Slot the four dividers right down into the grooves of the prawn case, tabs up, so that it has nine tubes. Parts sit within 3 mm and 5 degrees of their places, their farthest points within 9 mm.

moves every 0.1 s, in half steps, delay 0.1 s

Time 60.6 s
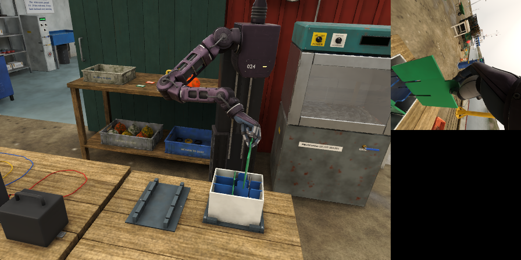C526 R561610460503586449598488486000t512536604i520546605m505546605r492533551l483532546e481577519

R516536508
R506528505
R502518504
R502508501
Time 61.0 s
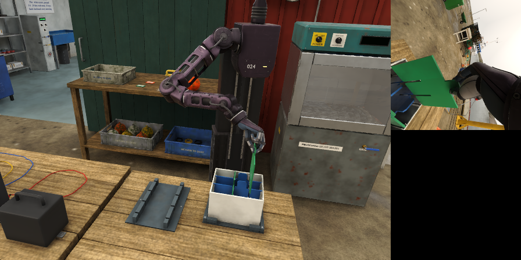C526 R563616461505587450599488489000t512536604i520546605m505546605r492533551l483532546e482580520

R503502500
hold
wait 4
R502498504
hold
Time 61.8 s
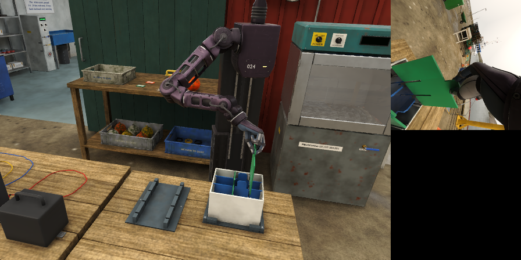C526 R563617461505587450599488489000t512536604i520546605m505546605r492533551l483532546e482580520

hold
hold
R502502501
R502506501499500502500
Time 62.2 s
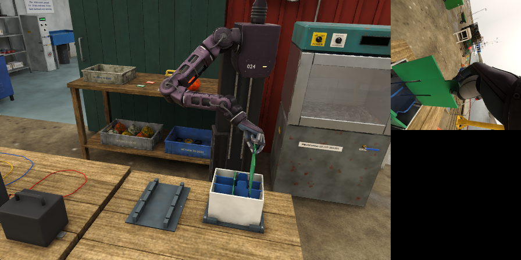C526 R563617462505586450599488489000t512536604i520546605m505546605r492533551l483532546e482580520

R502510501
R503510503
R503510503
R502510501
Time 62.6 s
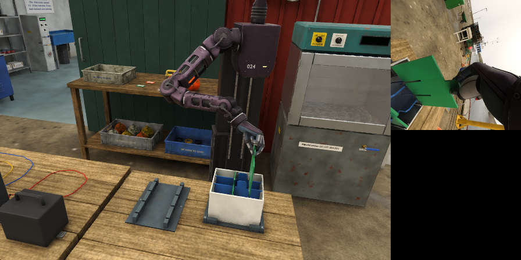C526 R563619462504586450599489489000t512536604i520546605m505546605r492533551l483532546e483581521

R502510501
R502510501
R502510501
R502512501
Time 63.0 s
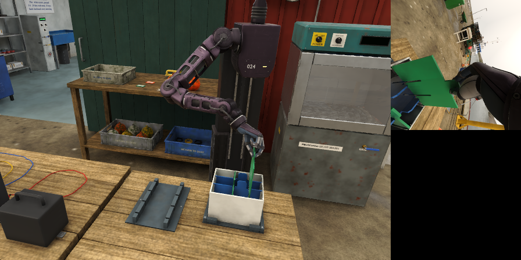C526 R563621462504586449599488489000t512536604i520546605m505546605r492533551l483532546e483581521

R502512501
hold
R502504501
R502502501500500500500
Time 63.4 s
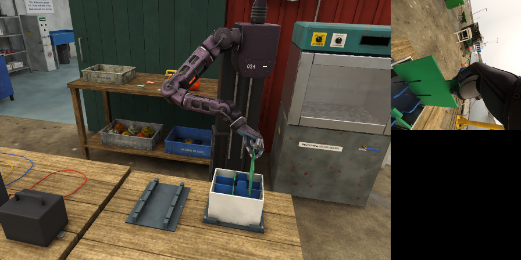C526 R563622462505586449599488489000t512536604i520546605m505546605r492533551l483532546e483581522

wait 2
R502520501
R502540501
R502570501
R503590500
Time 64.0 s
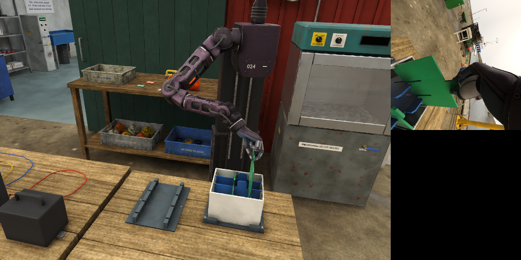C526 R563627462505586449599488489000t512536604i520546605m505546605r492533551l483532546e484583523

R503600500
R502596501
R502580501
R502560501
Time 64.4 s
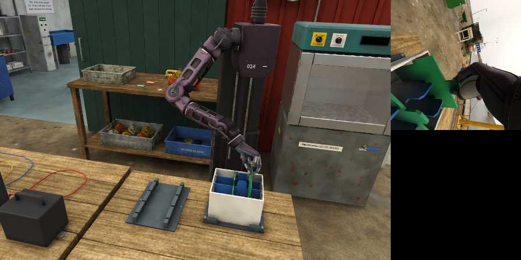C526 R563644461505586449599488489000t512536604i520546605m505546605r492533551l483532546e489588524

R502540501
R502526501
R502518501
R503514500
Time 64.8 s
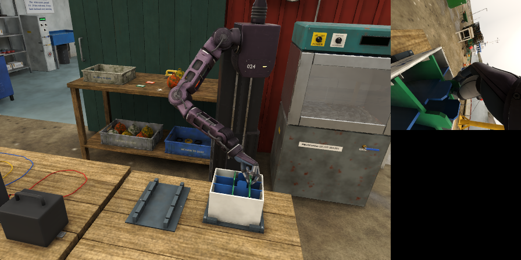C526 R563652462505586449599488489000t512536604i520546605m505546605r492533551l483532546e491589524

hold
hold
R501506498t506529483i497484492m499485491l499500500
R501504498t502511496i499494498m500495498l499500500
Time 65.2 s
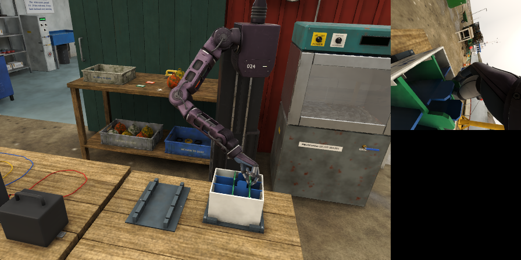C526 R563652462505586449599488489000t512536604i519546605m505546605r492533551l483532546e491590524

R501502498t500499500i501501500m500501500l501500500
R501496498t501497500i502503500m501503500l501500500
R501484498t501495500i501505500m500505500
R501468498t501481500i501517500m500517500r500500502l500500502
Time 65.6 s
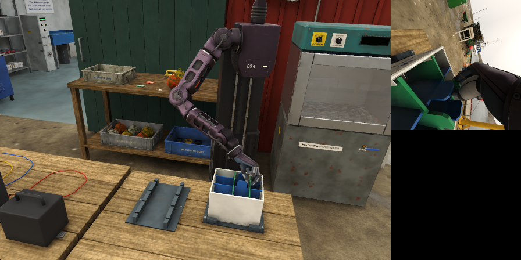C526 R563652462504586449599488489003t512533604i519549605m505549605r492533551l483532546e491589524

R503446503t501482500i501514500m500514500
R502432510t500487500
R504426524i500502500m500502500r500500502l500500501
R504430539
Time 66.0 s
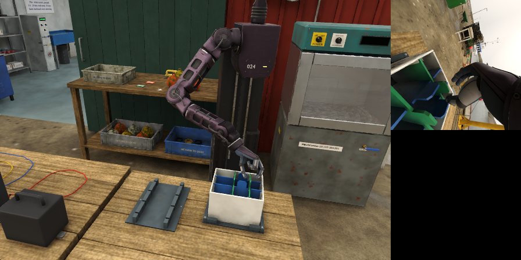C526 R563640462504586449599488489035t512516604i520563605m505563605r492533553l482532547e487587525

R507446552l500500501
R507464552r500500501
R505480535l500501501
Rr500501501
